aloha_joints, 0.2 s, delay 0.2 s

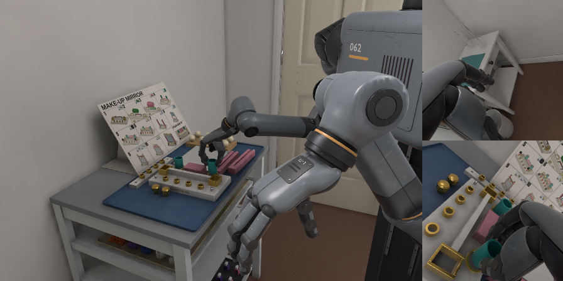R joints -29 13 1 129 -11 -73 43, 373 -407 864, 1 0 -100, 74 -68 1, 22, tips 17 29 123, 25 68 125, 6 67 124, -14 42 56. L joints 5 0 -12 140 -7 -108 9, 452 203 1042, 0 0 -100, -100 0 0, 96, tips 17 13 122, 29 -106 123, 6 -107 125, -18 -107 121. Torso joints 712. Camera 627 522 1346, -24 -89 -38, -96 28 -4
[0.093, 0.008, -0.210, 2.440, -0.126, -1.892, 0.166, 1.00, 0.017, 0.013, 0.122, 0.029, -0.106, 0.123, 0.006, -0.107, 0.125, -0.018, -0.107, 0.121, -0.499, 0.222, 0.025, 2.251, -0.189, -1.269, 0.756, 0.23, 0.017, 0.029, 0.123, 0.025, 0.068, 0.125, 0.006, 0.067, 0.124, -0.014, 0.042, 0.056, 0.712]

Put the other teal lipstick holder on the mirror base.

[0.093, 0.008, -0.210, 2.440, -0.126, -1.892, 0.166, 1.00, 0.017, 0.013, 0.122, 0.029, -0.106, 0.123, 0.006, -0.107, 0.125, -0.018, -0.107, 0.121, -0.521, 0.207, 0.015, 2.233, -0.210, -1.214, 0.769, 0.07, 0.020, 0.054, 0.114, 0.024, 0.053, 0.120, 0.006, 0.054, 0.119, -0.013, 0.042, 0.057, 0.712]
